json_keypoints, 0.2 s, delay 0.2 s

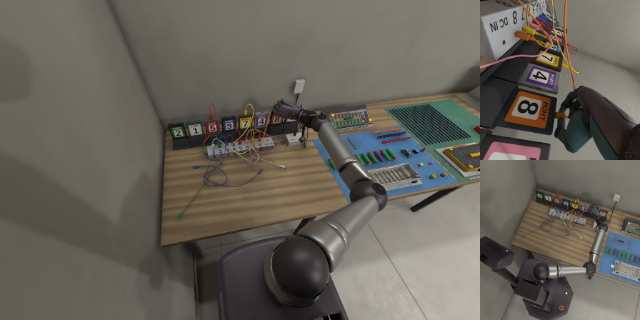R 758 -203 164, 96 1 -27, 6 97 23, 0, tips 14 37 105, 19 56 107, 7 45 62, -11 43 56, -22 42 51. Base. Camera 13 138 760, 60 -12 -79, -19 -98 0
{"arm": {"points": [642.9, -203.5, 197.5, 757.7, -212.6, 162.2, 758.9, -193.2, 166.8], "thumb": [14.1, 36.6, 105.0], "index": [18.7, 56.2, 107.0], "middle": [6.7, 45.4, 62.3], "ring": [-10.6, 43.1, 56.1], "little": [-22.0, 41.6, 50.6]}, "base": [0.0, 0.0, 0.000]}

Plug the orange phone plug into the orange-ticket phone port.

{"arm": {"points": [643.3, -209.2, 188.0, 758.4, -213.3, 152.7, 758.8, -193.8, 157.3], "thumb": [22.2, 56.9, 91.7], "index": [23.5, 35.4, 92.9], "middle": [6.7, 45.4, 62.4], "ring": [-10.2, 43.7, 55.4], "little": [-22.2, 41.6, 50.8]}, "base": [0.1, 0.0, 0.000]}
